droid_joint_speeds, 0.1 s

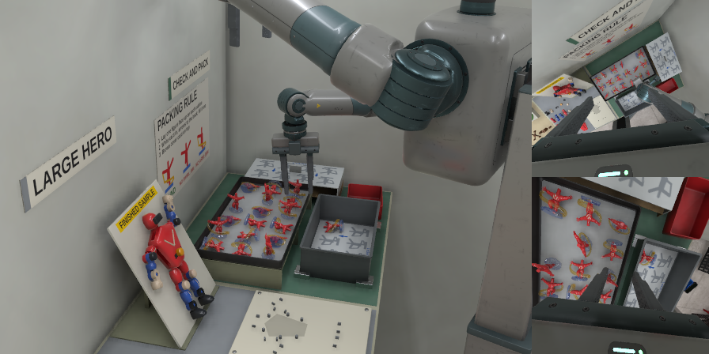R joints 47 35 -63 102 -120 100 120, 539 -207 142, -10 -4 -99, -88 -46 10, 57. L joints 111 0 -89 66 -71 99 -112, 630 -91 585, 0 0 -100, 0 -100 0, 128. Torso joints 911. Base. Camera -278 1175 907, 51 -75 -41, -82 -57 2

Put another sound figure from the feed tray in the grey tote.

[0.15, -0.38, -0.08, -0.46, -0.17, -0.22, -0.28, 0.55, 0.00, 0.00, 0.00, 0.00, 0.00, 0.00, 0.00, 0.00, 0.000, 0.000, 0.000, 0.00]
